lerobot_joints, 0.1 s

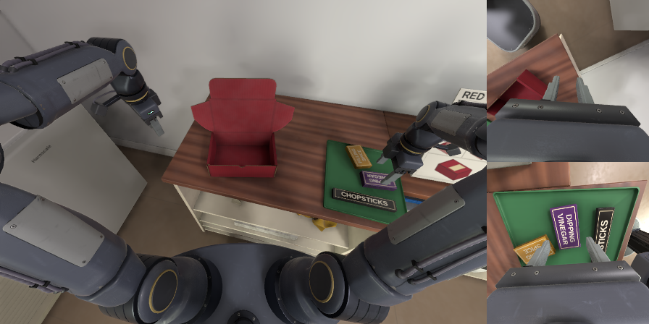R joints 8 15 -28 96 -11 59 -107, 381 -457 874, 0 0 -100, -97 22 0, 72. L joints -8 14 -6 89 -20 73 -39, 468 268 983, 9 0 -100, 71 70 7, 33. Torso joints 403. Base. Head 0 55. Camera 44 0 1406, 57 0 -82, 0 -100 0
{"right_j1.pos": 7.6, "right_j2.pos": 15.0, "right_j3.pos": -28.2, "right_j4.pos": 96.3, "right_j5.pos": -11.1, "right_j6.pos": 59.4, "right_j7.pos": -106.6, "right_grip.pos": 65, "left_j1.pos": -7.9, "left_j2.pos": 14.0, "left_j3.pos": -5.7, "left_j4.pos": 88.7, "left_j5.pos": -19.5, "left_j6.pos": 73.3, "left_j7.pos": -39.4, "left_grip.pos": 30, "t1.pos": 403.3, "forward.pos": 0.0, "left.pos": 0.0, "turn_left.pos": 0.0, "pan.pos": 0.1, "tilt.pos": 55.0}

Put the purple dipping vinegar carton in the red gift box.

{"right_j1.pos": 10.0, "right_j2.pos": 16.1, "right_j3.pos": -27.7, "right_j4.pos": 95.1, "right_j5.pos": -10.1, "right_j6.pos": 59.0, "right_j7.pos": -112.5, "right_grip.pos": 65, "left_j1.pos": -7.9, "left_j2.pos": 14.0, "left_j3.pos": -5.7, "left_j4.pos": 88.8, "left_j5.pos": -19.5, "left_j6.pos": 73.3, "left_j7.pos": -39.4, "left_grip.pos": 30, "t1.pos": 403.3, "forward.pos": -0.2, "left.pos": 0.0, "turn_left.pos": 0.0, "pan.pos": 0.1, "tilt.pos": 55.0}
